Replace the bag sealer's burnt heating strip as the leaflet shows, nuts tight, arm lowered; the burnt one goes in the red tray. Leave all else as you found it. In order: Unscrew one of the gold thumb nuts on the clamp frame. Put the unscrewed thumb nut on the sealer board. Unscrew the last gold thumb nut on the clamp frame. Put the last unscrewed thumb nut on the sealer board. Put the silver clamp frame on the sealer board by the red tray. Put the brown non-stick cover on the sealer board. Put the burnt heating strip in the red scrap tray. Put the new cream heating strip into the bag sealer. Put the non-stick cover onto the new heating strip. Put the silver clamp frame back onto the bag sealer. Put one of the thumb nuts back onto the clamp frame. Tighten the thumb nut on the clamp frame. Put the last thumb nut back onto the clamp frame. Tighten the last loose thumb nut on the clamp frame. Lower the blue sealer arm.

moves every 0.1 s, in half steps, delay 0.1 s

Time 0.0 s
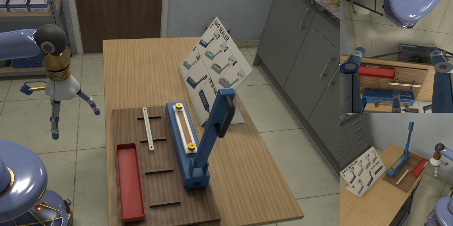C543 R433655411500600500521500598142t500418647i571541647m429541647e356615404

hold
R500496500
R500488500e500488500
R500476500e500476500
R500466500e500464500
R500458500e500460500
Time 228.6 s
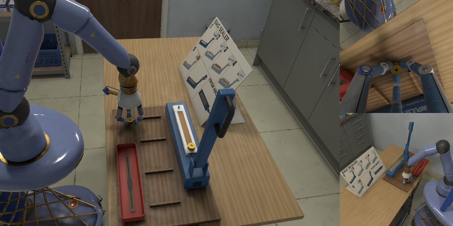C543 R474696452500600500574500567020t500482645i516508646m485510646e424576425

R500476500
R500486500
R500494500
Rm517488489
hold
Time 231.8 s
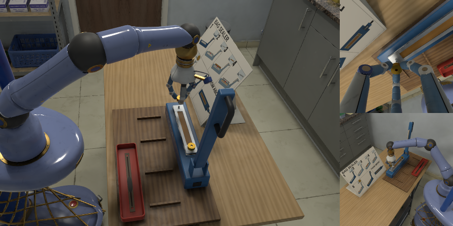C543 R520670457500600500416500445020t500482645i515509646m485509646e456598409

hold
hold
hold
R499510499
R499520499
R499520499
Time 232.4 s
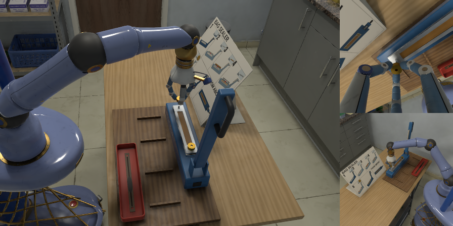C543 R520672457500600500416500445020t500482645i515509646m485509646e456598408

R500516500
R500512500
R500508500
R499506499
R499504499
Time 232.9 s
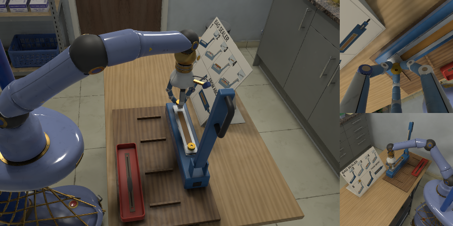C543 R520676457500600500416500445020t500482645i515509646m485509646e456599408

R500504500
R500504500
R500504500
R500504500
hold
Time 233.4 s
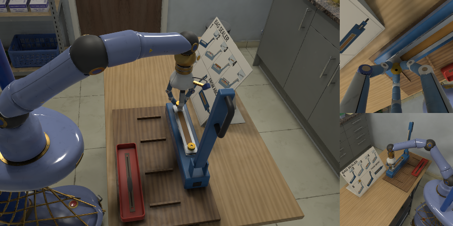C543 R520677457500600500416500445020t500482645i515509646m485509646e457600408

hold
hold
R500502500
R500504500
R499504499
R499504499
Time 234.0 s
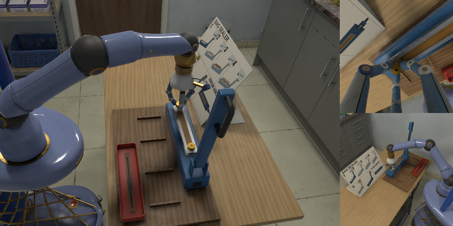C543 R520678457500600500416500445020t500482645i515509646m485509646e457600408

hold
Ri482490489
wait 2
R500500500500516500500
R500500500500536500500
R500500500500566500500
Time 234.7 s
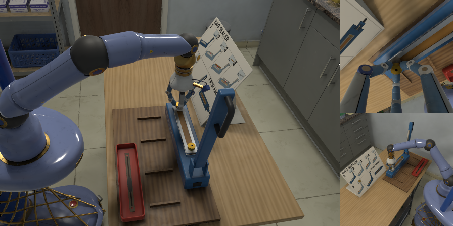C543 R520678457500600500414500450020t500482645i516508646m485509646e457600408

R500500500500594500500
R500500500499606499500
R500500500497608500500
R500500500500608500500
R500500500500608500500
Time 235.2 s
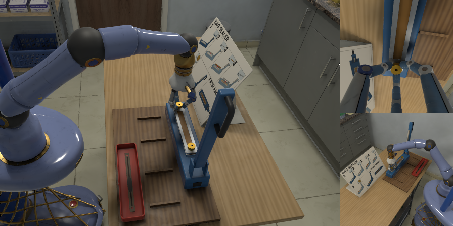C543 R520678457500600500405500530020t500482645i516508646m485509646e454597413

R500500500499610501500
R500500500499608501500
R501500499500608500500
R500500500499608499500t500514494i481492490
R499500499499610499500
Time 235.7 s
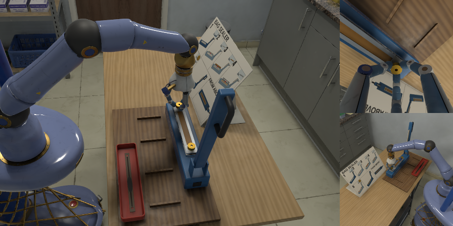C543 R520679457500600500477500597020t500482645i516508646m485509645e452594419

R499500499500610500500
R500500497500608500500
R501500499499608501500
R500500500500608500500i480491489m517487489
R500500500500608500500
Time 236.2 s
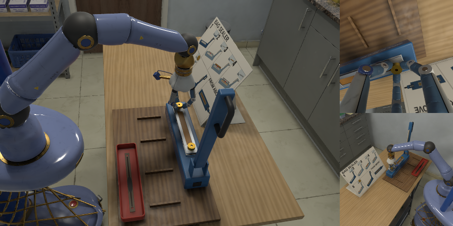C543 R520678457500600500571500570020t500482646i516509646m485509646e449593425

R500500500500610500500
R501500499500610500500
R500500497499608499500
R500500497497608500500
R500500500500608500500
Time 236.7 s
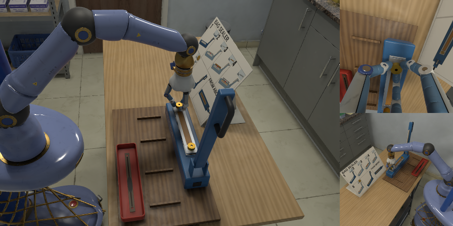C543 R520679457500600500597500475020t500482646i516509646m485509646e447592430

R500500500500608500500
R500500497499608499500
R501500499499610499500
R501498499500608500500
R501498499500608500500
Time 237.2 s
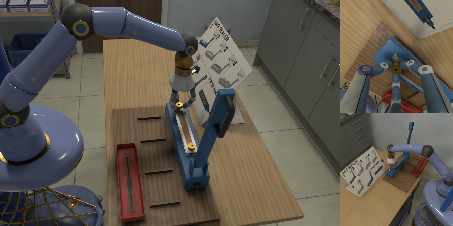C543 R520679457500600500528500404020t500482646i515509646m484508646e445592436

R501500499497608500500t500515493i482492490
R500500500497602500500
R500498500499564499500
R501498499500522500500
hold
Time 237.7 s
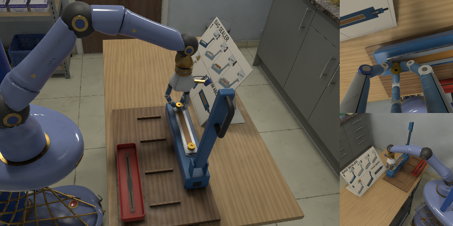C543 R520679457500600500444500417020t500482646i515509646m484508646e443594441

hold
Rt500511495i487493493m514491492
R499500499500494500500t500504498i495497498m505497498
R499500499500486500500t500499500i501500500m499500500
R501500499500474500500t500499500i501501500m499501500
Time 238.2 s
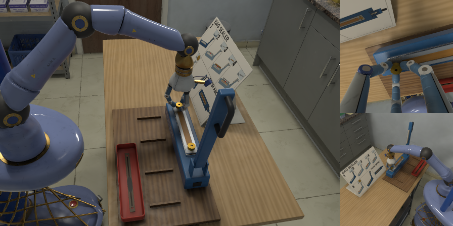C543 R520678457500600500445500417021t500481646i515509646m483509646e444594441

R500500500500442500500t500499500i501501500m499501500
R500500500500408500500t500498500i502501500m499501500
R499500499500394500500
R500500500500392500500
R500498500501392499500
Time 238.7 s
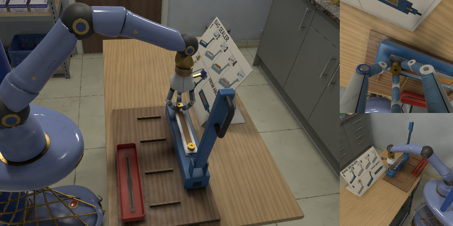C543 R520679457500600499513499401027t500478646i518511646m481510646e445593437

R500498500503392500500t500499500i502501500m499501500
R499500499501392501500m499502500
R500500500500392500500t500499500
R500500500500392500500t500499500i502500500
R500500500500394500500
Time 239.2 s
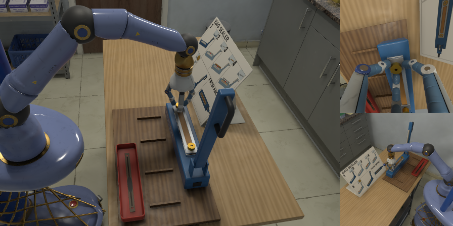C543 R520678457501600500592500460030t500477646i519512646m480512647e446592431

R500500500501392501500
R499500501501392501500
R499500501500392500500
R499498501500392500500
R500498500500392500500
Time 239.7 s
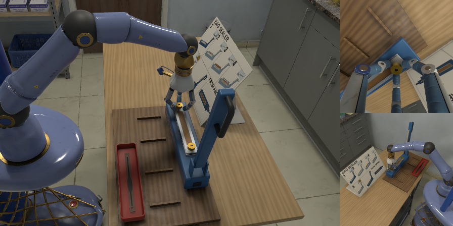C543 R520679457500600500582500557032t500476646i521511646m480512647e449592426

R501500499500394500500
R500500500500394500500
R500500500501392501500
R500500500501392501500
R500500500500392500500
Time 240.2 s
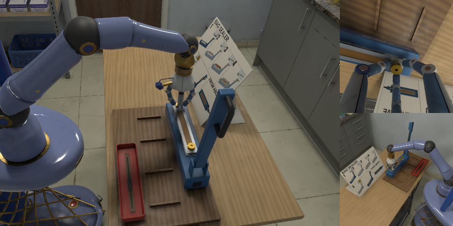C543 R520679457500600500494500600032t500476646i521511646m480512647e451594420

R499498501501392499500
R499498501501392499500
R499500499500392500500
R500500500500392500500
R500500500500392500500
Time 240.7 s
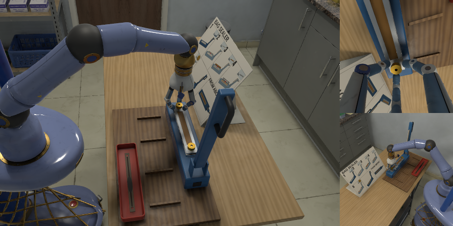C543 R520679457500600500412500547032t500476646i521511646m480512647e453596414

R500500500500392500500
R500500500501392501500
R500498500501400501500
R500500500501438499500
hold
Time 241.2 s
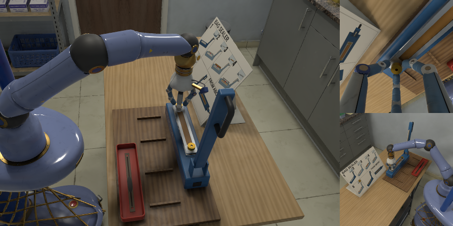C543 R520678457500600500411500455032t500476646i521511646m480512647e457599409

R499500499500498500500
hold
Rt500502500i498500500m502499500
R500498500500502500500t500505500i497499500m504498500
R500500500500504500500
R500500500500506500500t500505500i497498500m504497500
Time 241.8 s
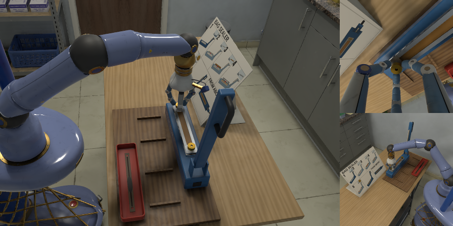C543 R520678457500600500412500452027t500479646i519511646m482511647e457599408

R500500500500506500500t500499500i497498501m504497500
R500500500500514500500t500499500i497498501m501500500
R500500500500528500500t500505498i496498498m505497497
R500500500500560500500t500512496i489494494m513493493
R500500500500592500500t500517492i482490488m519488488
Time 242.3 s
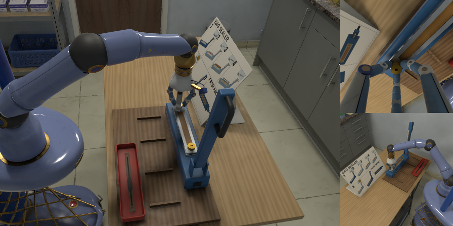C543 R520679457500600500405500470022t500481646i517509647m484510647e456599409

R497498500500604500500i481490488m519487487
R497498500499606501500i481491489m518487488
R500498500499608501500m518487489
R500498500500608500500
R497498500499608499500
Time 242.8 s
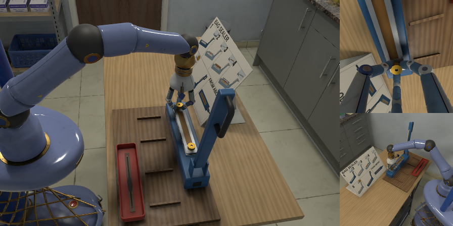C543 R520679457500600500422500563019t500482646i516508646m486510646e454596414

R499498501499608501500
R499498501499608501500
R500498500500606500500
R499498501500606500500
R499498501500608500500t500516492i482493490
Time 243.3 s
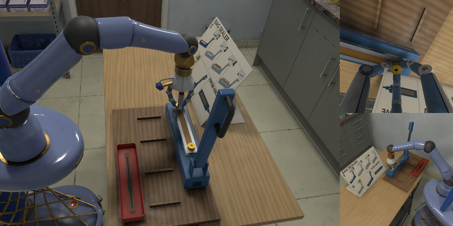C543 R520679457500600500512500599020t500482646i516508646m486510646e451594420

R500498500500608500500
R500498500500608500500
R500498500500608500500
R500498500500606500500
R500498500500606500500
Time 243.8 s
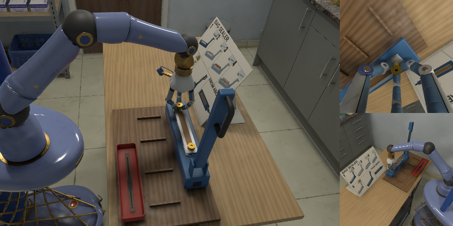C543 R520679457500600500591500542020t500482646i516509646m485510646e448592426

R500498500500608500500
R500498500500608500500
R500498500500608500500
R500498500500608500500
R500498500500606500500
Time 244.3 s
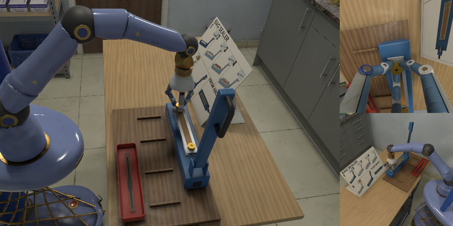C543 R520679457500600500583500445020t500482646i516509646m485510646e446592432

R500498500497606500500
R500498500497608500500
R501498499499608499500
R501498499500606497500
R501498499500606500500
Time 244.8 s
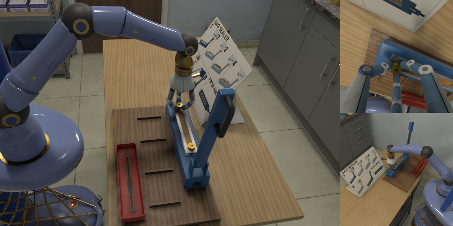C543 R520679458500600500497500400019t500482646i516509646m485510646e445593438

R501498499500600500500
R501498499499562499500
R501498499499522499500
R501498499500504500500
hold
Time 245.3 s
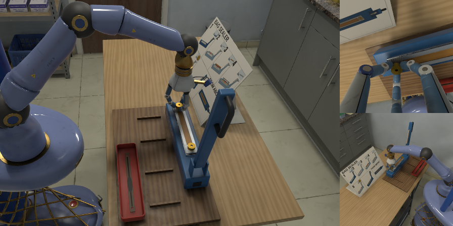C543 R520679458500600500442500418020t500483646i515509646m485510646e443594442

Rt500512494i487494493m514490491
R501498499500496500500t500504498i495498498m505496498
R501498499500494500500t500499500i501500500m499500500
R499498499500486500500t500499500i501501500m499500500
R499498499500474500500t500498500i502501500m499501500
R499500499500442500500t500498500i502501500m499501500
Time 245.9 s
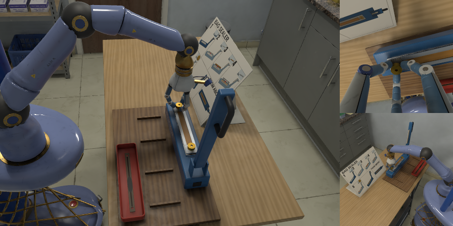C543 R520679458500600500446500416024t500481646i517510646m483511647e444594441

R500500500500408500500t500498500i502501500m498502500
R500500500500394500500t500498499m499501499
R500500500500392500500t500499500m498501500
R499500499500392500500t500499500i501500500
R499498499501392501500
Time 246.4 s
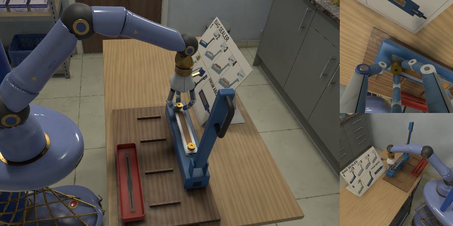C543 R520679457500600500523500403029t500478646i519511646m481512646e445593437

R499498499501392501500t500499500i501501500m499500500
R500500500501392501500
R500500500500392500500
R500500500500394500500
R500500500501394501500
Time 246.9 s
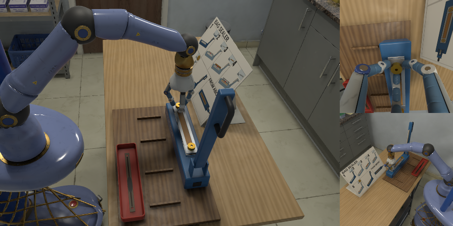C543 R520679457500600499595500470031t500477646i520512646m480512647e447592431

R500500500501392501500
R500500500501392501500i501500501
R500498500500392500500
R500500500501392499500
R500500500501392501500
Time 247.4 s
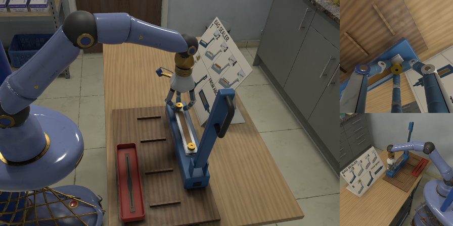C543 R520679457500600500576500565032t500477646i521512647m480512647e449593425

R500498500501394501500
R500500500500392500500
R499500501500392500500
R500500500500392500500
R501500499501392499500
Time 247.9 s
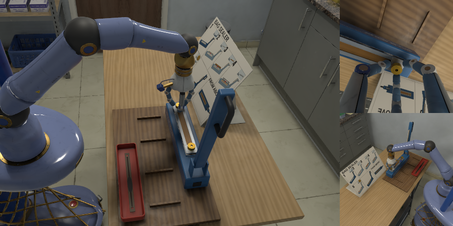C543 R520679457500600500484500599032t500477646i521512647m480512647e452594419

R500498500501392499500
R499498501500394500500
R499500501500392500500
R500500500500392500500
R499500499500392500500
